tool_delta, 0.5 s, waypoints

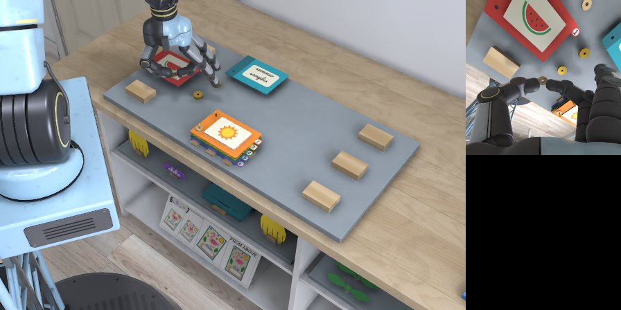R -149 881 1117, 6 100 0, 100 -6 1, 10, tips 0 -19 158, 30 102 173, 0 15 160, -30 101 174. Camera 973, 0 72 69, 100 0 0

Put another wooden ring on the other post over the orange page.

R470531487500505418490t500504498i500498501m500495498r500500499
